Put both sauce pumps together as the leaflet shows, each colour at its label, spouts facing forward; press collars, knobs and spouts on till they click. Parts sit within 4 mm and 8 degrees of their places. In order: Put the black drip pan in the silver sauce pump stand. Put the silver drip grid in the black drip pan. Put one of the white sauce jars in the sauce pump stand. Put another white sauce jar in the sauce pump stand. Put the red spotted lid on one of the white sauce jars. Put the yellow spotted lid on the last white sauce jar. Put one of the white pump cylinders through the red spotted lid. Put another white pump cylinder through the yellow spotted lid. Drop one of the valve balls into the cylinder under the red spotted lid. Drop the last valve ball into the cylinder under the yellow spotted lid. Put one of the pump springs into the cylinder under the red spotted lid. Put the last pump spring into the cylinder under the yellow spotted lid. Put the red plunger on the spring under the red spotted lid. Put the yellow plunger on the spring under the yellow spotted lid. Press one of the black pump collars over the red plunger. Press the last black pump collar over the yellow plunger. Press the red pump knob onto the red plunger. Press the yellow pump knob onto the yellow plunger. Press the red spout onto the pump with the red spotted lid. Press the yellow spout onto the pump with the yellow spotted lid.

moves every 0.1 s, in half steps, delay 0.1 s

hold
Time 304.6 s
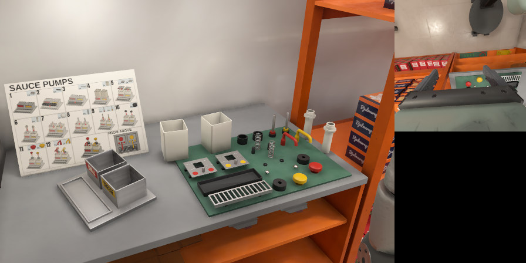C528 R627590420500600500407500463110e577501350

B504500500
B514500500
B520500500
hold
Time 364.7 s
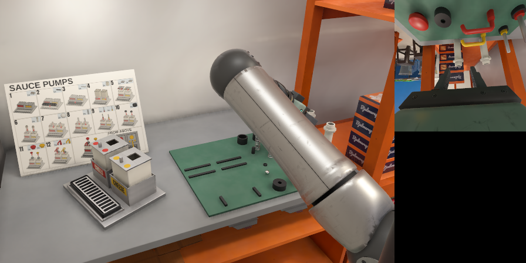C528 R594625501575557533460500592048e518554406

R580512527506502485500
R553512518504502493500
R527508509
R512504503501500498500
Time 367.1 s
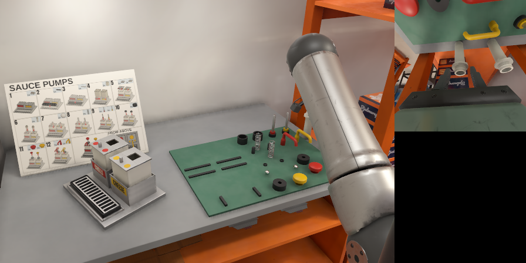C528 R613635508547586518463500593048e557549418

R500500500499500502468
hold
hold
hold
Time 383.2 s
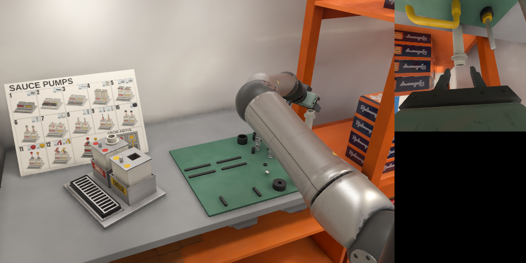C528 R603630533559562552433500575048e534573422

R500510500479500525500
R498510499482500520500
R498510499488500515500
R500516500494500509500
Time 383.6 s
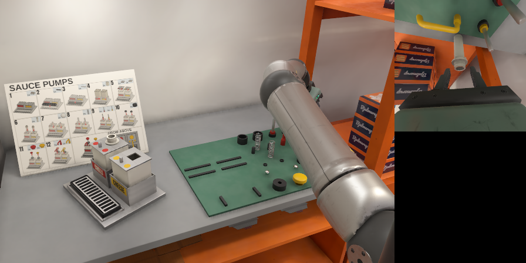C528 R603632533546579541433500575048e547570425

R502518501
R500512500
R501504498
hold
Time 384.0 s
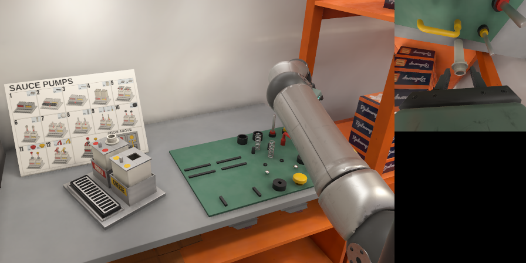C528 R603635533543582538433500575048e550571426

hold
R500500500500500500468
hold
hold
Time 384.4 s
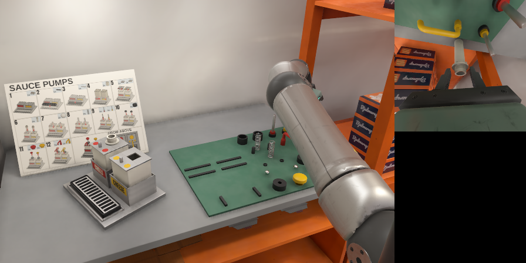C528 R603635533543582538433500575030e550571426

hold
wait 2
R499484502
R500466500
R497442497
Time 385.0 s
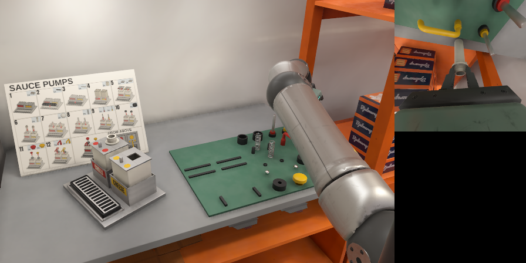C528 R603634533543582538433500575026e550571426

R489428493
R463428482500498500500
R438438467500496500500
R420448458498494499500
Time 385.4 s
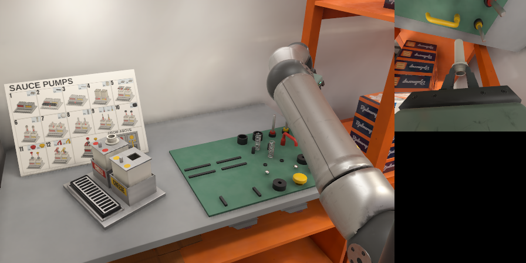C528 R599620531542582539433500574026e547562422

R413462452498494499500
R410470451500494500500e426456445
R408474450500494500500
R408480449498496499500
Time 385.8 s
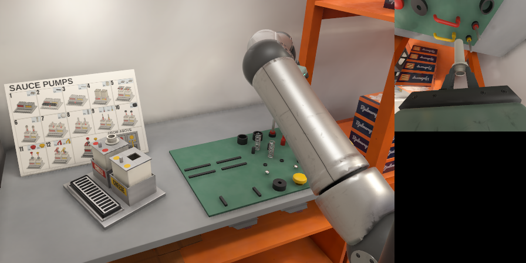C528 R580610521540582541429500571026e532549411

R408482450498496499500
R406484450500494500500
R406486450500494500500
R406486450500494500500
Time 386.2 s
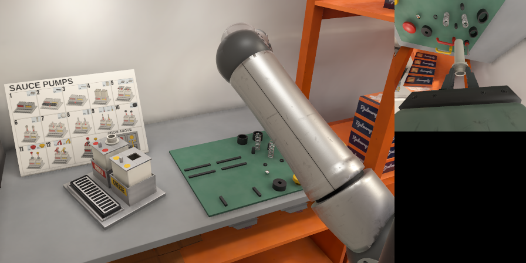C528 R559606510539582543426500567026e518542397

R406490450498494499500
R406490448498494499500e453492442
R406492450500494500500e454496440
R406492450500494500500
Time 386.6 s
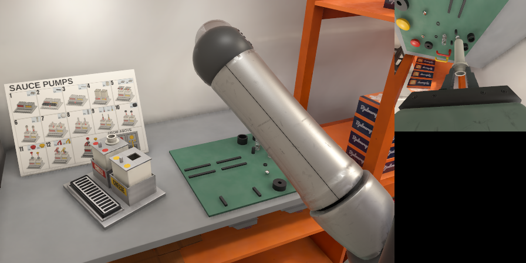C528 R538603498537582544423500564026e508538384

R406492448500496500500
R406492450500496500500
R404494449498494499500
R406496450498494499500
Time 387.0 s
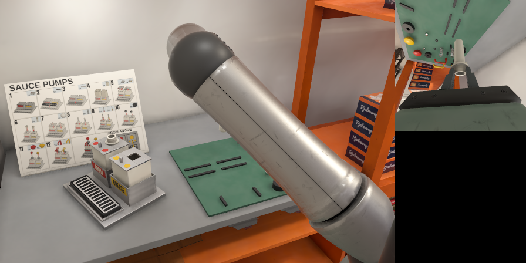C528 R517601487535582546420500560026e500537371

R406496448500494500500
R406496450500494500500e472514451
R406496450500494500500
R404496449500494500500
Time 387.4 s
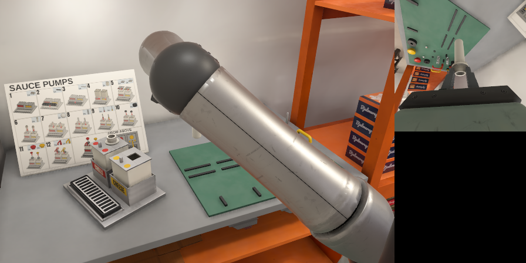C528 R496600475533582547418500557026e494539360

R406496448500494500500
R406498448500494500500
R406498450500494500500
R410498451
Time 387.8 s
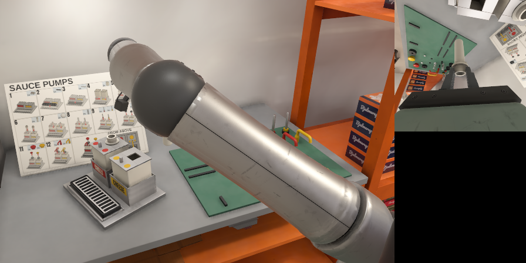C528 R474600463531582549415500553026e490542351

R417500455500496500500
R436500466
R462500480
R484502491
